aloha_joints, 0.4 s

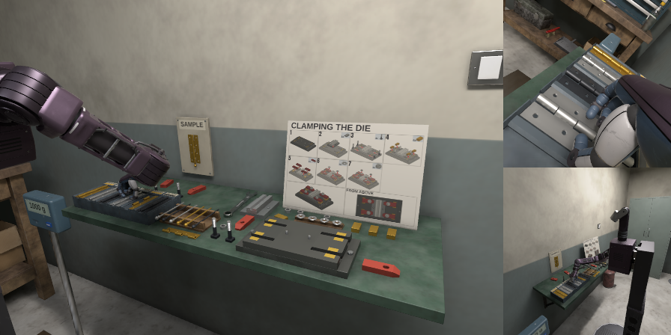R joints 44 19 -59 74 85 -68 -51, 448 31 42, -20 8 -98, 2 100 8, 12, tips 14 20 90, 15 54 91, 5 36 61, -9 34 53, -18 32 49. Torso joints 781. Base. Camera -344 -832 469, 87 40 -29, 40 -92 -5
[0.766, 0.338, -1.024, 1.287, 1.483, -1.184, -0.891, 0.15, 0.014, 0.020, 0.090, 0.015, 0.054, 0.091, 0.005, 0.036, 0.061, -0.009, 0.034, 0.053, -0.018, 0.032, 0.049, 0.781, 0.000, 0.000, 0.000]

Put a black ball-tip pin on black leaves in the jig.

[0.766, 0.389, -1.006, 1.350, 1.500, -1.208, -0.873, 0.10, 0.015, 0.025, 0.090, 0.015, 0.055, 0.091, 0.005, 0.037, 0.061, -0.009, 0.034, 0.055, -0.018, 0.032, 0.050, 0.781, 0.000, 0.000, 0.000]
